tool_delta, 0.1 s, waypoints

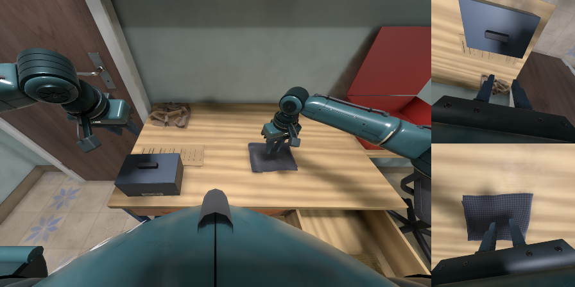R 214 445 362, 0 100 0, -97 0 -25, 27. L -250 300 310, 0 92 40, -100 0 0, 38. Base. Head 0 49. Camera 1295, 0 75 66, 100 0 0

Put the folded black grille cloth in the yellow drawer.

R508511510500501507484 L500500500500500499500 B500500500 E504497
